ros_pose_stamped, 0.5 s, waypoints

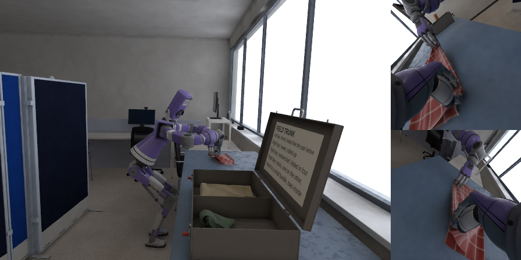R 509 -180 67, 0 2 -100, 6 100 2, 0, tips 16 43 122, 21 57 124, 5 58 125, -12 54 122. L 478 102 14, 1 -3 -100, -11 99 -3, 23, tips 16 -31 123, 21 -68 125, 4 -70 125, -12 -68 122. Base. Camera 307 -2293 543, 1 99 -12, 100 -1 3
right_pose: {position: {x: 0.5088, y: -0.1796, z: 0.0669}, orientation: {x: 0.031, y: 0.999, z: 0.011, w: 0.001}}
right_gripper: {position: 0.0000}
right_thumb: {thumb_x: 0.0161, thumb_y: 0.0434, thumb_z: 0.1222}
right_index: {index_x: 0.0210, index_y: 0.0572, index_z: 0.1244}
right_middle: {middle_x: 0.0046, middle_y: 0.0582, middle_z: 0.1246}
right_ring: {ring_x: -0.0122, ring_y: 0.0541, ring_z: 0.1218}
left_pose: {position: {x: 0.4776, y: 0.1018, z: 0.0143}, orientation: {x: -0.054, y: 0.998, z: -0.014, w: 0.003}}
left_gripper: {position: 0.0233}
left_thumb: {thumb_x: 0.0157, thumb_y: -0.0308, thumb_z: 0.1230}
left_index: {index_x: 0.0209, index_y: -0.0678, index_z: 0.1247}
left_middle: {middle_x: 0.0041, middle_y: -0.0705, middle_z: 0.1247}
left_ring: {ring_x: -0.0122, ring_y: -0.0675, ring_z: 0.1219}
base: {forward: 0.0000, left: 0.0000, turn_left: 0.000}

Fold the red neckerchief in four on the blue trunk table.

right_pose: {position: {x: 0.5089, y: -0.1798, z: 0.0669}, orientation: {x: 0.031, y: 0.999, z: 0.011, w: 0.001}}
right_gripper: {position: 0.0001}
right_thumb: {thumb_x: 0.0159, thumb_y: 0.0492, thumb_z: 0.1198}
right_index: {index_x: 0.0205, index_y: 0.0516, index_z: 0.1224}
right_middle: {middle_x: 0.0043, middle_y: 0.0553, middle_z: 0.1233}
right_ring: {ring_x: -0.0122, ring_y: 0.0545, ring_z: 0.1217}
left_pose: {position: {x: 0.4787, y: 0.0980, z: 0.0125}, orientation: {x: -0.054, y: 0.998, z: -0.017, w: 0.003}}
left_gripper: {position: 0.0340}
left_thumb: {thumb_x: 0.0148, thumb_y: -0.0207, thumb_z: 0.1249}
left_index: {index_x: 0.0209, index_y: -0.0693, index_z: 0.1252}
left_middle: {middle_x: 0.0041, middle_y: -0.0702, middle_z: 0.1256}
left_ring: {ring_x: -0.0122, ring_y: -0.0697, ring_z: 0.1219}
